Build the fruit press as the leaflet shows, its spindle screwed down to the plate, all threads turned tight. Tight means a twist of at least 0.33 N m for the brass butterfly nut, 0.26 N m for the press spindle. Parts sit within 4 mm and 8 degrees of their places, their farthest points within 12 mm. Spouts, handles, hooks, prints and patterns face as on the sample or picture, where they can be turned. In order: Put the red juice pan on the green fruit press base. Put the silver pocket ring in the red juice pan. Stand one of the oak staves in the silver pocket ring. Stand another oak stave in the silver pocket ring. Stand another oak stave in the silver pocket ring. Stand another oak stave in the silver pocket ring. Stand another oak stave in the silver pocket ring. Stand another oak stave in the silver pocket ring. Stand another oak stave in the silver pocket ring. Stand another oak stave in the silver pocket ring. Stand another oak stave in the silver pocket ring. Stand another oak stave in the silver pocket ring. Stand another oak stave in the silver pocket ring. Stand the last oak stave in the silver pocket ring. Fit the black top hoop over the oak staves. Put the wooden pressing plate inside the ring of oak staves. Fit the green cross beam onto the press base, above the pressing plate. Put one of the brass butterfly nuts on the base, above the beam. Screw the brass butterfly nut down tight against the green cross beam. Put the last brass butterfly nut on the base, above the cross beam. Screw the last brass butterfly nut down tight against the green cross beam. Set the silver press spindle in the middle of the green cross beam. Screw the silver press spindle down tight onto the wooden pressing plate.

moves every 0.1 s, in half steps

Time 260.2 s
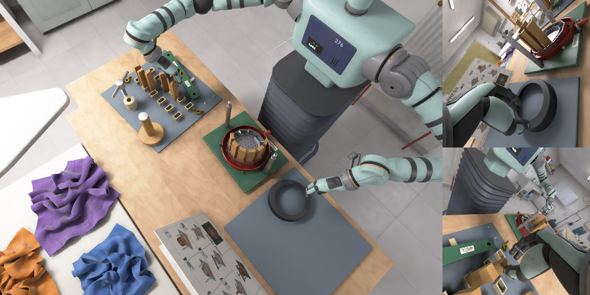C567 R464706403501600501586500448020t513523605i520555606m506556605e490669465 L587717299490598485598512512026t512480605i520441605m505442605e687669313

R502518502
R500518502
R500510502e505514493
hold
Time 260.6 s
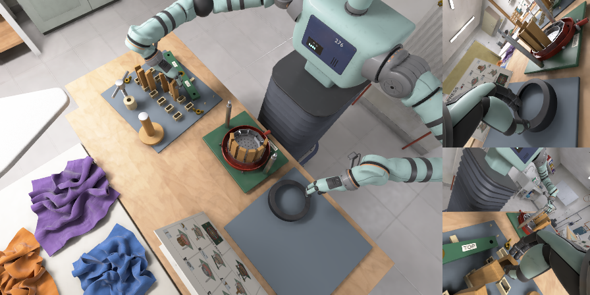C567 R464710403501600501586500448020t513523605i520555606m506556605e491672465 L587717299490598485598512512026t512480605i520441605m505442605e687669313

R502498502
hold
Rt500504500i500496500m500497500
R498498504t500506500i500494500m500495500
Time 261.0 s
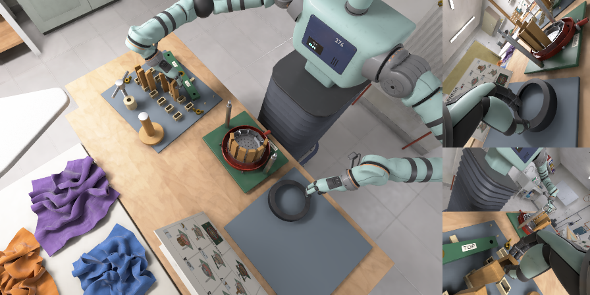C567 R464710403501600501586500448017t513524605i520554606m506554605e491672465 L587717299490598485598512512026t512480605i520441605m505442605e687669313

R495498507i500494500m500494500
Rt500505500i500493500m500494500
Rt500505500i500493500m500494500
Rt500502499i500498499m500499499
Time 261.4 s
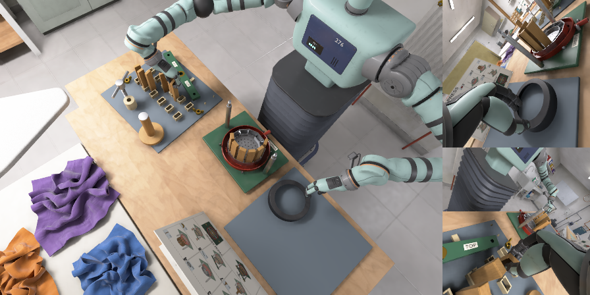C567 R463710403501600501586500448009t513527605i521548607m506549606e491672465 L587717299490598485598512512026t512480605i520441605m505442605e687669313

Rt500507497i499497498m499498498
Rt501512495i499496497m499497497
Rt501513496i499495498m499496498
Rt502511497m500495498
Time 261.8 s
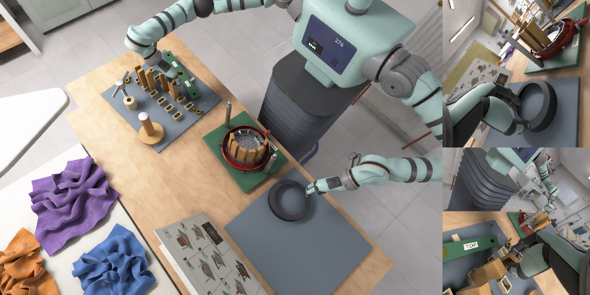C567 R463710403501600501586500448007t513529604i521549606m505550605e491672465 L587717299490598485598512512026t512480605i520441605m505442605e687669313

hold
Ri498494498
R502488502t501510497
R502476502
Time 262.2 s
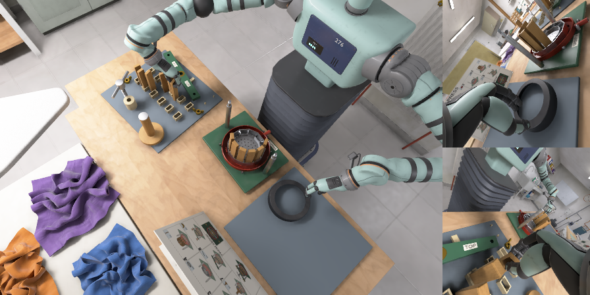C567 R463709403500600501586500448007t513529604i520549606m506549605e491672465 L587717299490598485599512512026t512480605i520441605m505442605e687669313

R500462502
R504452500
R513440490
R526436479500498500500
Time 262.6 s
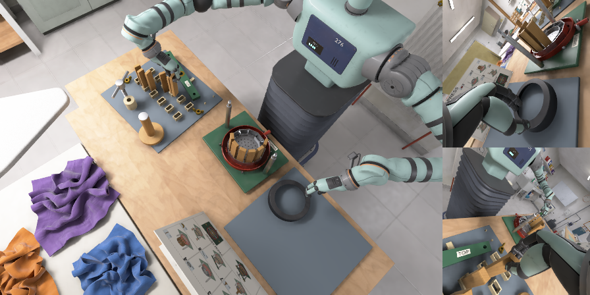C567 R465698401500600501586500448007t513529604i520549606m506549605e490666465 L587717299490598485599512512026t512480605i520441605m505442605e687669313

R550446458500496500500
R570460440500496500500
R577474431500496500500
R580482428498496500500
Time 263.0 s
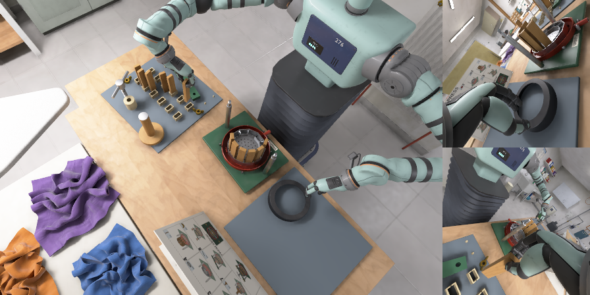C567 R480690388499600501587501451007t513529604i520549606m506549605e489664460 L587717299490598485598512512026t512480605i520441605m505442605e687669313

R580486428498496498500
R581486430500496498500
R581490430500496500500
R581492430498496500500
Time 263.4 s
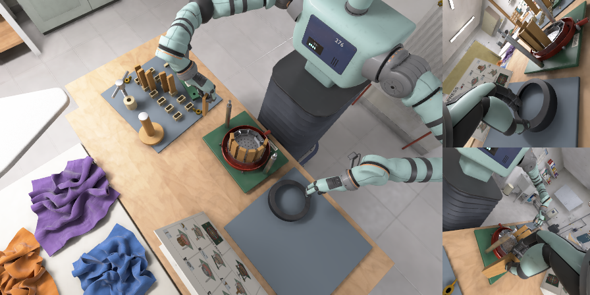C567 R495688374500600501589501454007t513529604i520549606m506549605e491664448 L587717299490598485599512512026t512480605i520441605m505442605e687669313

R583496432498496498500
R581502434498496498500
R572512441
R561526453498498500500
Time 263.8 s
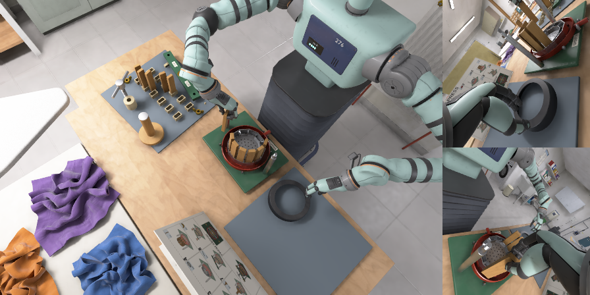C567 R514691357500600501590501456007t513529604i520549606m506549605e495666435 L587717299490598485598512512026t512480605i520441605m505442605e687669313

R537536474
R515536492
R504522502
R500506504500498500500
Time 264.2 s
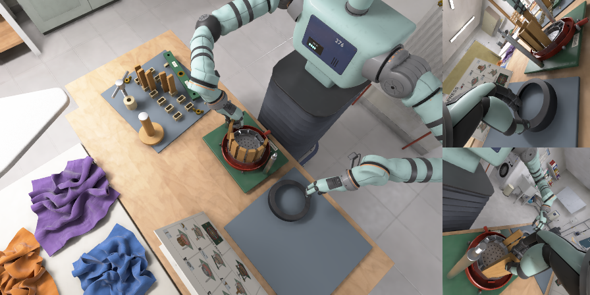C567 R518697354500600501590500457007t513529604i520549606m506549605e497671432 L587717299490598485598512512026t512480605i520441605m505442605e687669313

hold
hold
hold
hold
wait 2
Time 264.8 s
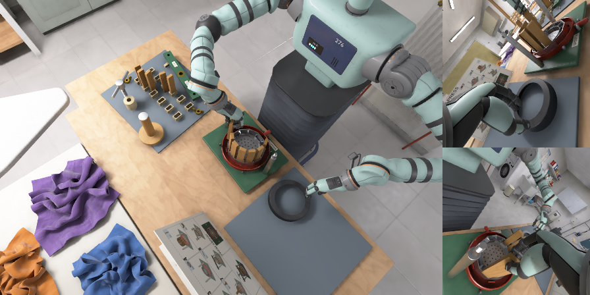C567 R518697354500600501591501458007t513529604i520549606m506549605e497671432 L587717299490598485598512512026t512480605i520441605m505442605e688669313

hold
R498496504
hold
hold
R500498504
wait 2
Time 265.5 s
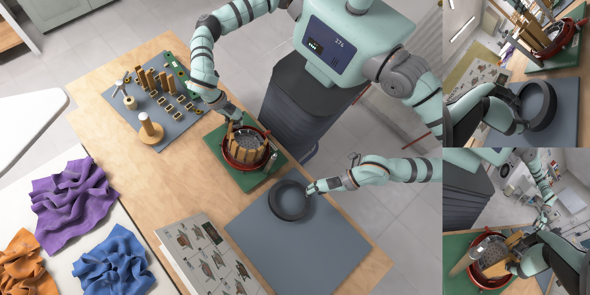C567 R517697354500600501591501458007t513529604i520549606m506549605e497671432 L587717299490598485598512512026t512480605i520441605m505442605e687669313

R508500499500502496500
R516506496497504492500
R512514499
R504520502
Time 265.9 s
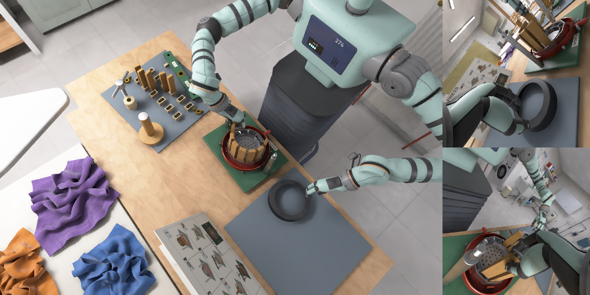C567 R520699353503600500590497456007t513529604i520549606m506549605e498673432 L587717299490598485598512512026t512480605i520441605m505442605e687669313

R500524504
R500524504
R500524504
R500520502
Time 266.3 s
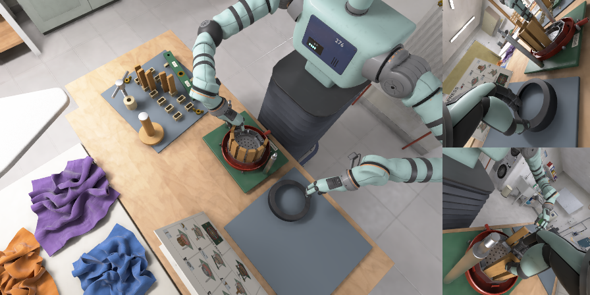C567 R520706354503600500590497456007t513529604i520549606m506549605e499677432 L587717299490598485598512512026t512480605i520441605m505442605e687669313

R500510502
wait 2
Rt500505499i500497499m500498499
Rt501500500i500499500m500499500
R500496504t500499500i500501500m500501500
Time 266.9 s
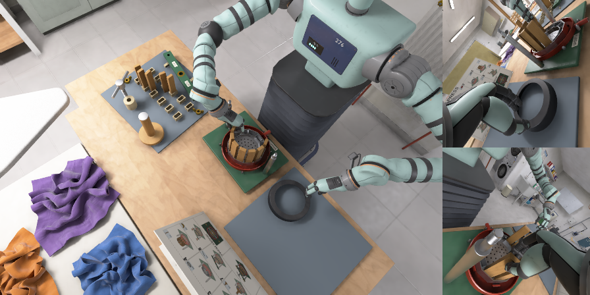C567 R520707353503600500590497456009t513528605i520549606m506550605e499678432 L587717299490598485598512512026t512480605i520441605m505442605e687669313

R500490504t500499500i500502500m500502500
R500470502t500498500i500503500m500503500
R498448502500502500500t500498500i500503500m500503500
R493438509500510500500t500496500i500505500m500504500e490472503
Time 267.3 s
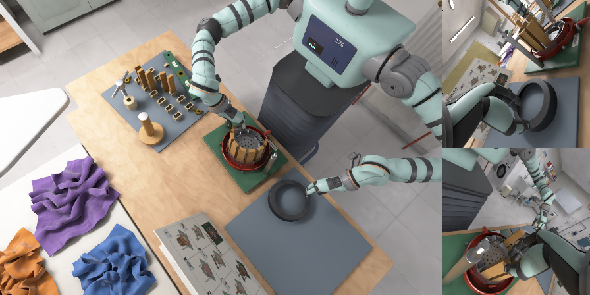C567 R519699354503600500589497454014t513526605i520552606m506553605e498674432 L587717299490598485598512512026t512480605i520441605m505442605e687669313

R484440516500522500500t500497500
R469454528500538500500
R456470537500550500500
R450482542500556500500
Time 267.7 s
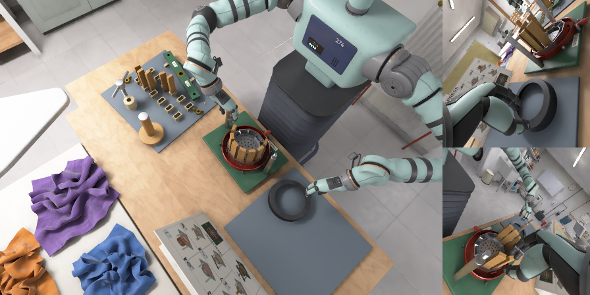C567 R513691358503600499574497433019t513523605i520556606m506555605e494670442 L587717299490598485598512512026t512480605i520441605m505442605e687669313

R448488540500558500500
R448492540500558500500
R448494542500560500500
R448496542500560500500
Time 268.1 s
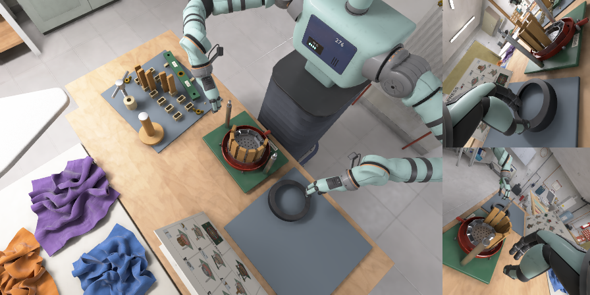C567 R501690367502600498537497407020t513523605i520556606m506555605e490668458 L587717299490598485598512512026t512480605i520441605m505442605e688669313

R448496542500558500500
R448496542502558500500e500488552
R448498540502560500500
R448498540500560500500
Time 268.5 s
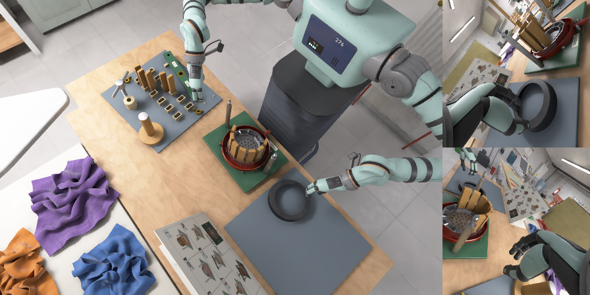C567 R490690376501600498492498400020t513523605i520556606m506555605e490665471 L587717299490598485598512512026t512480605i520441605m505442605e687669313

R448498540500558500500
R448498542502558500500
R448498542502560500500
R448498540500560502500
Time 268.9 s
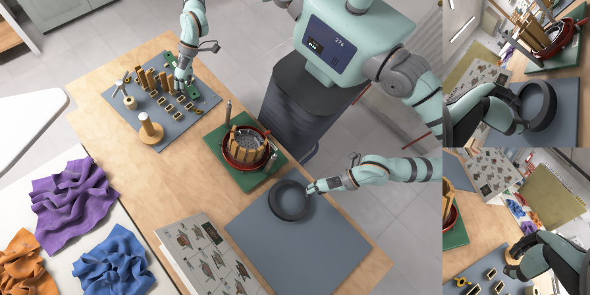C567 R476690386501600498444499417020t513523605i520556606m506555605e491660479 L587717299490598485598512512026t512480605i520441605m505442605e687669313

R448496540500560502500
R450498540502560500500
R448498540502560500500
R448498540500560500500
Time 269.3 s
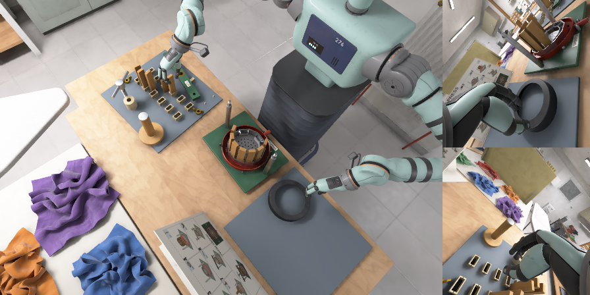C567 R464690395500600498413499451020t513523605i520556606m506555605e491656481 L587717299490598485598512512026t512480605i520441605m505442605e687669313

R450498540500560500500
R448498540502560500500
R448498540502560500500
R450498540502560500500
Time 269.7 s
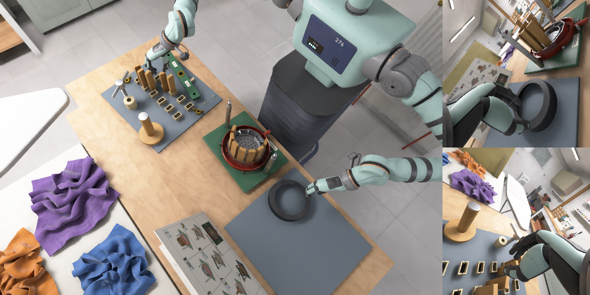C567 R453690403500600499400500495020t513523605i520556606m506555605e491653479 L587717299490598485598512512026t512480605i520441605m505442605e687669313

R450500540502558500500
R448500540500558500500
R448500540500560500500
R450502540502560500500
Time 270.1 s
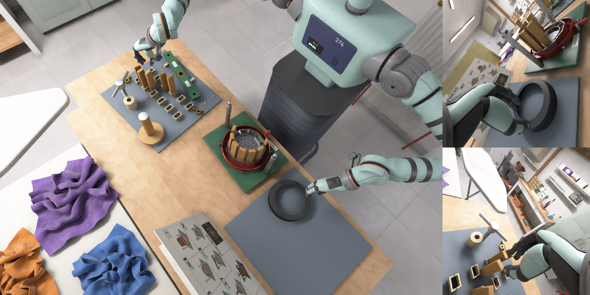C567 R441691412500600499408501539020t513523605i520556606m506555605e490652474 L587717299490598485598512512026t512480605i520441605m505442605e687669313

R450504538502560500500
R450510538500560500500
R454516538500556500500
R461528533500548500500
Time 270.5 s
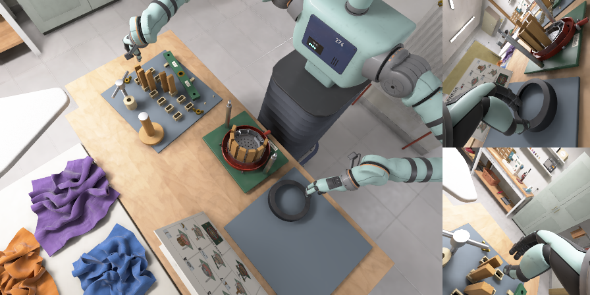C567 R431693419501600499430501572020t513523605i520556606m506555605e489651466 L587717299490598485598512512026t512480605i520441605m505442605e687669313

R472540523500538502500
R487548512500520502500
R498544504500506500500
R502526502
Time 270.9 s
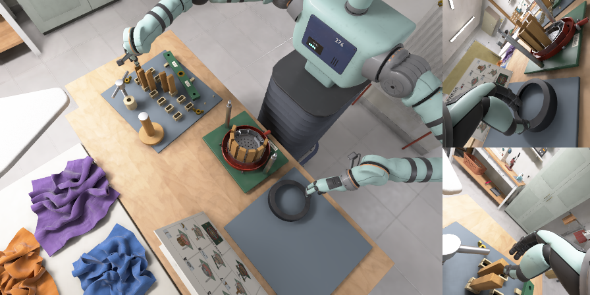C567 R427704422501600500444501583020t513523605i520556606m506555605e489656460 L587717299490598485599512512026t512480605i520441605m505442605e688669313

hold
hold
hold
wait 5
R504498500
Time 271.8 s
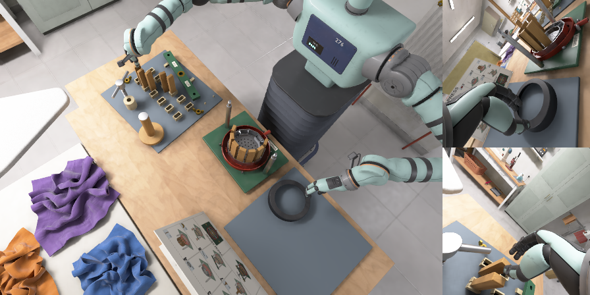C567 R427704422500600499444501583020t513523605i520556606m506555605e489656460 L587717299490598485598512512026t512480605i520441605m505442605e687669313

hold
hold
hold
R501498506500498502500
R501502508502496502500
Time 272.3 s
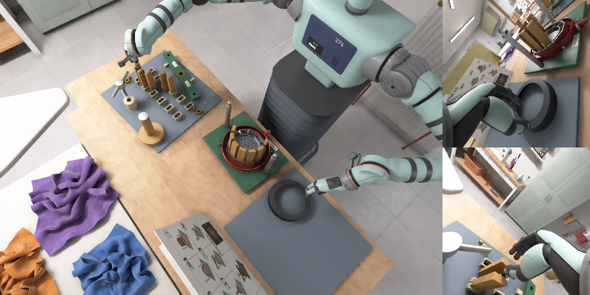C567 R427704423500600500443500582020t513523605i520556606m506555605e489657461 L587717299490598485598512512026t512480605i520441605m505442605e687669313

R501508506
R500514504
R502516502
R502514502
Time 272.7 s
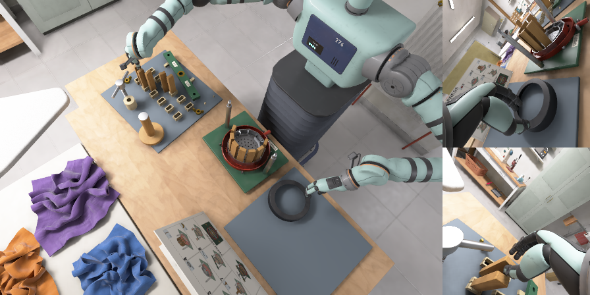C567 R427708423500600501443499582020t513523605i520556606m506555605e489658461 L587717299490598485599512512026t512480605i520441605m505442605e687669313

R502508502
hold
hold
hold
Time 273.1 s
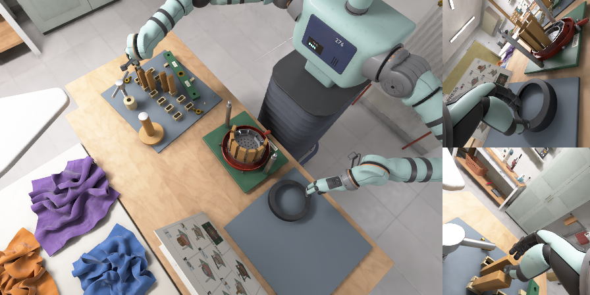C567 R427709423500600501443499582020t513523605i520556606m506555605e489659461 L587717299490598485598512512026t512480605i520441605m505442605e688669313

R502500500t500506500i500493500m500495500
R504502498
Rt500506500i500493500m500495500
Rt500505500i500493499m500495500
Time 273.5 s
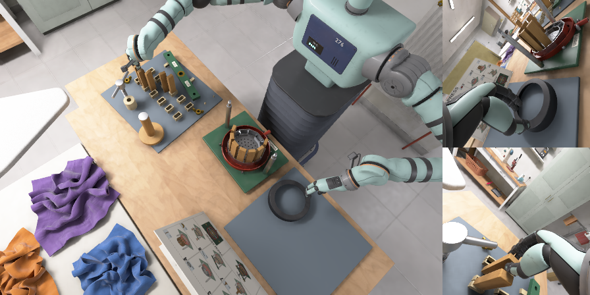C567 R427710422500600501443499582010t513528605i520550606m506551605e489659460 L587717299490598485599512512026t512480605i520441605m505442605e687669313

Rt500500499i500498499m500495500
Rt500504499i499497499m500499499
R502498502t501509497i499496498m499498498
Rt502514496i499494498m499497498
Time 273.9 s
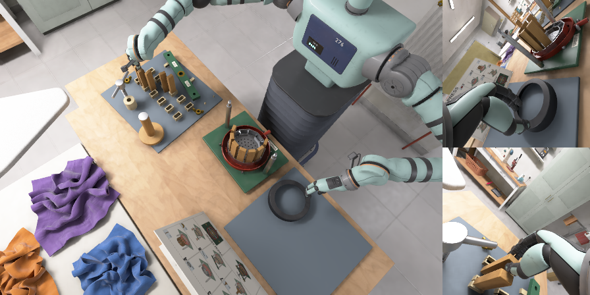C567 R427710422500600501443499582008t512528605i520548605m505550605e489659460 L587717299490598485599512512026t512480605i520441605m505442605e687669313

Ri499494498m499496498
Rm500495498
R502494502
R502488502
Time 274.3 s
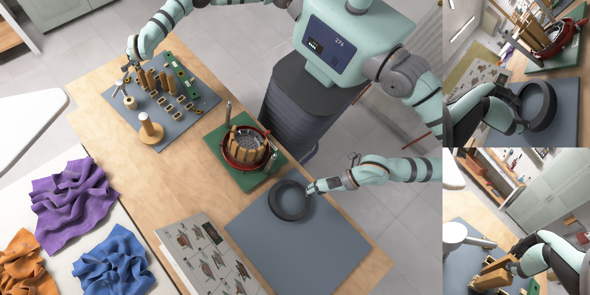C567 R427709422500600501443499582007t513529605i521548606m506550605e489659460 L587717299490598485598512512026t512480605i520441605m505442605e687669313

R502476502t501511496
R502462502
R502452504500498500500
R508444519500486500500
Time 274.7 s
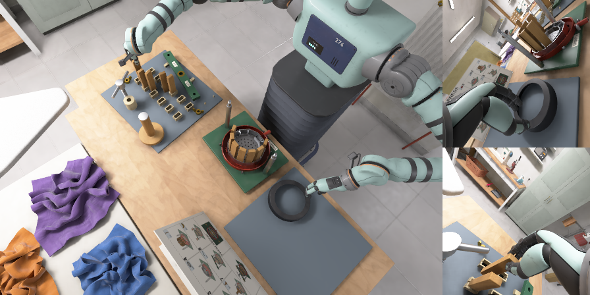C567 R427701423500600501441499581007t512529604i521548606m506550605e489656461 L587717299490598485599512512026t512480605i520441605m505442605e688669313

R518442536500470500500
R543452541500456498500
R570466534500446498500
R588476512500442498500
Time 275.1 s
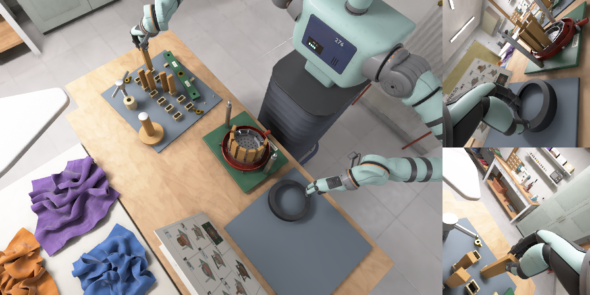C567 R439692430499600500417499555007t512529604i521548606m506550605e491649482 L587717300490598485599512512026t512480605i520441605m505442605e688669313

R594482491500440498500
R594488477500440498500
R591490469500440498500
R589492466500440496500
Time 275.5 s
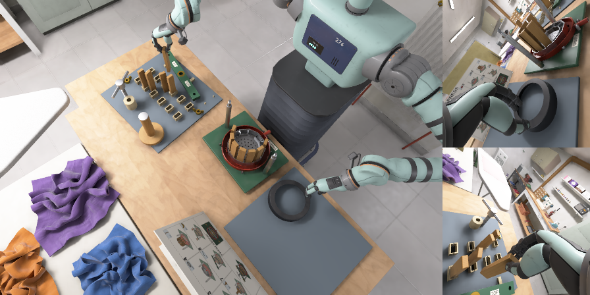C567 R459690424499600501401499513007t512529604i521548606m506550605e497646495 L587717299490598485599512512026t512480605i520441605m505442605e687669313

R586492462500440496500
R584490458500438498500
R584492456500438498500
R581492452500440498500
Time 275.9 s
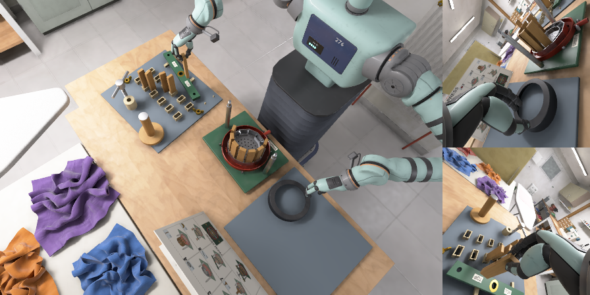C567 R475689417499600501404499472007t512529604i521548606m506550605e499644498 L587717299490598485599512512026t512480605i520441605m505442605e687669313

R579492451500440498500
R579492451500438496500
R579492451500438496500
R579492451498440498500
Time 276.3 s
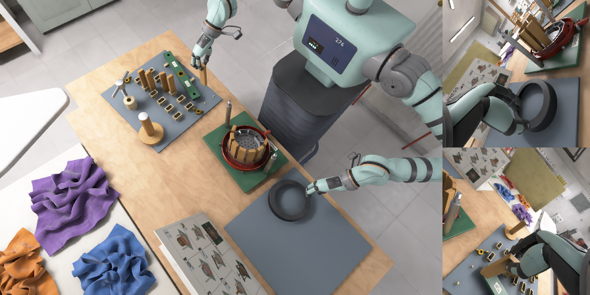C567 R494687404499600501430500428007t512529604i521548606m506550605e497647495 L587717299490598485598512512026t512480605i520441605m505442605e687669313

R579492449498440498500
R578492447500438498500e478534450
R578492447500438498500
R578494445498438498500
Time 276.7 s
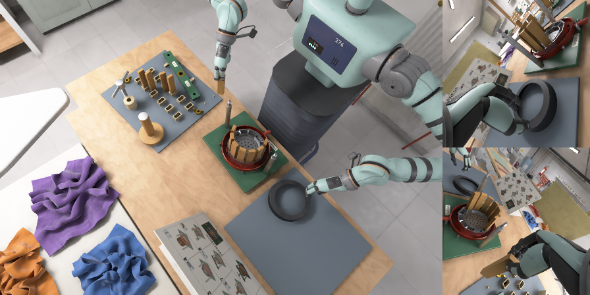C567 R511686393499600501470501405007t512529604i521548606m506550605e492653485 L587717299490598485598512512026t512480605i520441605m505442605e687669313

R580494442498438498500
R575496437500440498500t502511497i498493498
R568500430500440498500
R549506420500440498500
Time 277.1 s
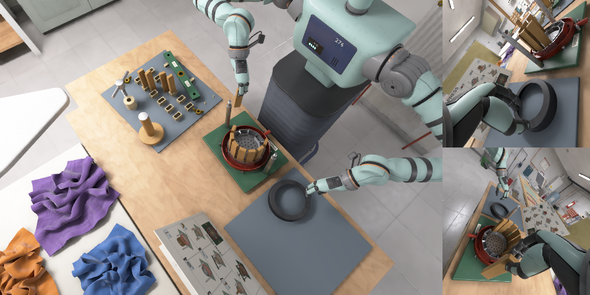C567 R526686378499600501516501401007t512529604i520548606m506549605e489659466 L587717299490598485598512512026t512480605i520441605m505442605e687669313

R526514414500440498500e509550400
R498526426498444498500
R477534442498452498500
R476538469498468500500
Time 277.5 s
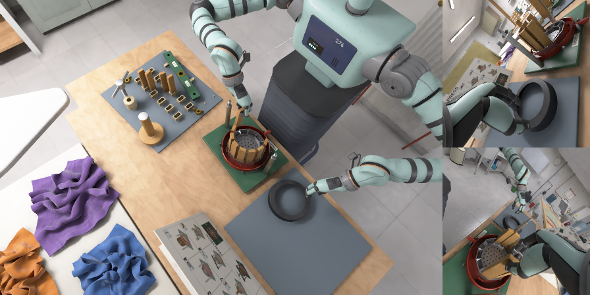C567 R525693362500600501552501415007t512529605i520548606m506549605e491669449 L587717299490598485598512512026t512480605i520441605m505442605e687669313

R486536487498482500500
R494522499
hold
hold
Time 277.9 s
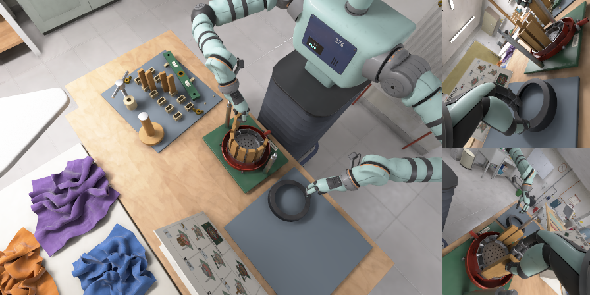C567 R523697361500600500557500418007t512529605i520548606m506549605e493673447 L587717299490598485598512512026t512480605i520441605m505442605e688669313

hold
hold
hold
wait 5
R504500498498504496500
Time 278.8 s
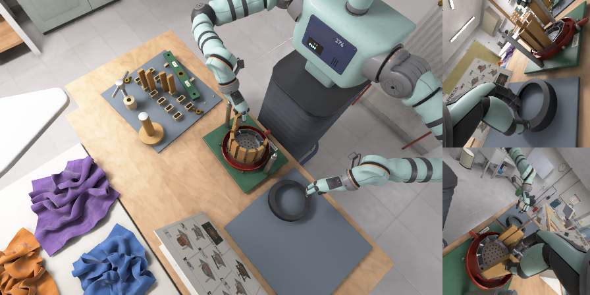C567 R523697361500600500556500417007t512529605i520548606m506549605e493673447 L587717299490598485598512512026t512480605i520441605m505442605e687669313

R509504491495508493500
R507514493
R504522500
R500522502
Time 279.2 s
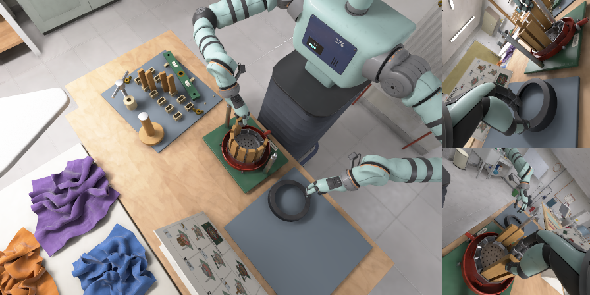C567 R525701359503600498554497416007t512529605i520548606m506549605e494677447 L587717299490598485598512512026t512480605i520441605m505442605e687669313

R500522504
R500522504
R500520504
R500512502
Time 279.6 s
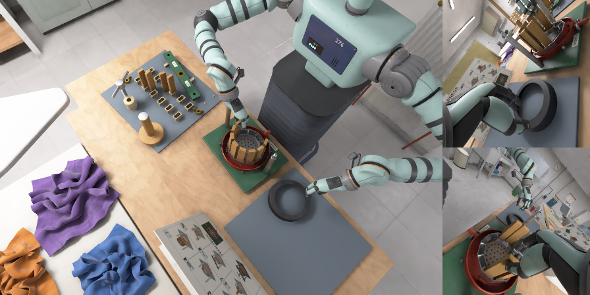C567 R525706360503600498554497416007t512529605i520548606m506549605e495680448 L587717299490598485598512512026t512480605i520441605m505442605e687669313

hold
hold
R500498504t502508497i499495498m500496498
R500496504t501503499i500498499m500499499
Rt500499500i500501500m500501500
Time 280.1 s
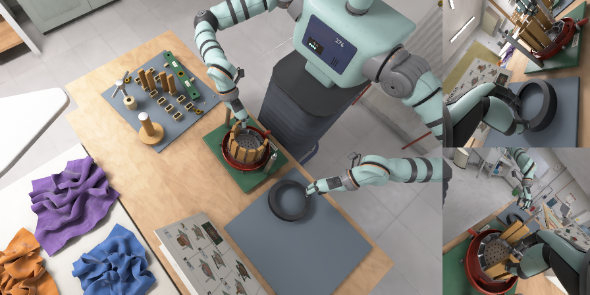C567 R525706360503600498554497416008t513528604i520548606m506550605e495680448 L587717299490598485598512512026t512480605i520441605m505442605e687669313

R500490502t500499500i500502500m500502500
R500468502t500498500i500502500m500502500
R498446500498504500500t500498500i500502500m500503500
R489438491500522500500t500495500i500506500m500505500
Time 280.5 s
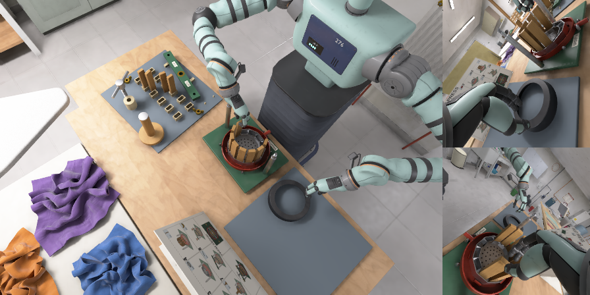C567 R524699359503600498551497414013t512526605i520551606m506553605e494676447 L587717299490598485598512512026t512480605i520441605m505442605e687669313

R476440485500542500500t500497500m500504500e491460491
R460450486500554500500e490464501
R445462498500558500500e489464513
R439474515500560500500e489470529
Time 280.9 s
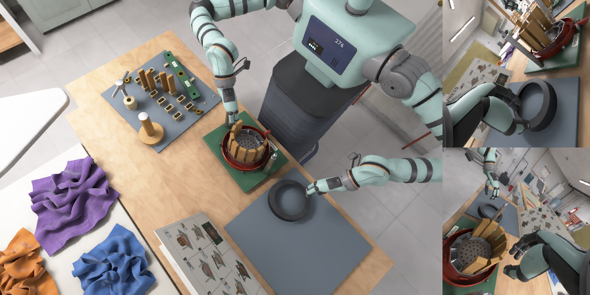C567 R514689357502600498512497401020t512523605i520556606m506556605e491667448 L587717299490598485598512512026t512480605i520441605m505442605e687669313

R439482529500560502500
R442490539500560502500
R447496544500560500500
R451500546500560500500
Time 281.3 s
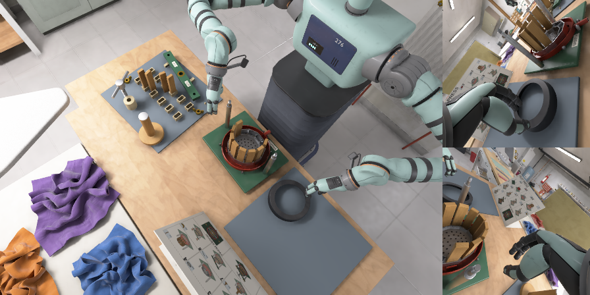C567 R503688364501600497472497404020t512523605i520556606m506556605e489661457 L587717299490598485598512512026t512480605i520441605m505442605e688669313

R451500546500560500500
R451500546502560500500
R453500548502560500500
R455500547500560500500
